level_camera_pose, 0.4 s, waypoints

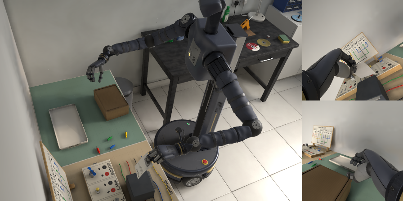R -241 1212 1337, 4 68 -73, -70 -50 -51, 30, tips 15 24 125, 21 69 125, 4 70 125, -13 70 122, -28 72 109. L 82 1162 745, -67 70 -25, 65 72 25, 0, tips 15 -42 123, 23 -52 125, 6 -53 124, -11 -43 56, -22 -42 51. Base. Camera 1366, 6 71 70, 100 -8 0
R440803584504568427430450449030t500500500i500500500m500500500r500500500l500500500 L521790436433570475565572525000t500500500i500500500m500500500r500500500l500500500 B500500500

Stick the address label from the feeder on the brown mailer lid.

Rm499500500 L508788459433570474565572526000t500492497i499507497m500505497l501500500
